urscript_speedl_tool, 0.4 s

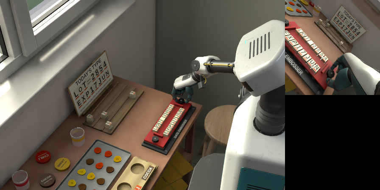R 156 1228 1334, 0 100 -1, -97 0 23, 16, tips 15 25 124, 16 69 125, 6 43 74, -10 40 66, -21 39 59. Base. Camera 1275, -1 67 74, 100 1 0

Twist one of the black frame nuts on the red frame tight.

speedl(in_tool([0.000, 0.001, 0.003, 0.00, 0.00, 0.00]), a=5)
rq_move(221)
set_thumb([0.000, 0.013, 0.000])
set_index([0.000, -0.008, 0.000])
set_middle([0.000, 0.000, 0.000])
set_ring([0.000, 0.000, -0.003])
set_little([0.000, 0.000, 0.000])
set_base([0.000, 0.000, 0.000])
